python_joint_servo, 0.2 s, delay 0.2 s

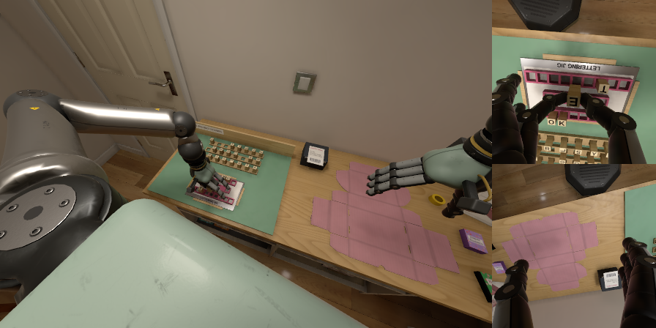R joints 143 41 -124 122 -73 35 75, 436 -212 375, 0 0 -100, 0 100 0, 126, tips 0 -75 145, 23 74 147, 0 74 147, -23 74 147. L joints 87 77 -108 129 -71 -12 58, 350 337 101, 1 -7 -100, -14 99 -7, 13, tips 0 16 145, 23 -78 145, 0 -15 146, -23 -79 145. Torso joints 794. Base. Head 28 53. Camera 120 36 713, 53 28 -80, 47 -88 0
right.servo_j([2.501, 0.708, -2.161, 2.137, -1.272, 0.604, 1.313])
right.gripper.move(0.126)
right.move_thumb(0.000, -0.075, 0.145)
right.move_index(0.023, 0.074, 0.147)
right.move_middle(0.000, 0.074, 0.147)
right.move_ring(-0.023, 0.074, 0.147)
left.servo_j([1.512, 1.344, -1.879, 2.258, -1.235, -0.204, 1.008])
left.gripper.move(0.013)
left.move_thumb(0.000, 0.016, 0.145)
left.move_index(0.023, -0.078, 0.145)
left.move_middle(0.000, -0.015, 0.146)
left.move_ring(-0.023, -0.079, 0.145)
torso.move(0.794)
base.move(0.000, 0.000, 0.000)
head.move(0.488, 0.919)

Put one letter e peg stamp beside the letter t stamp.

right.servo_j([2.502, 0.708, -2.161, 2.138, -1.273, 0.605, 1.314])
left.servo_j([1.523, 1.342, -1.912, 2.252, -1.214, -0.213, 1.000])
left.gripper.move(0.000)
left.move_thumb(0.000, 0.008, 0.142)
left.move_middle(0.000, -0.002, 0.141)
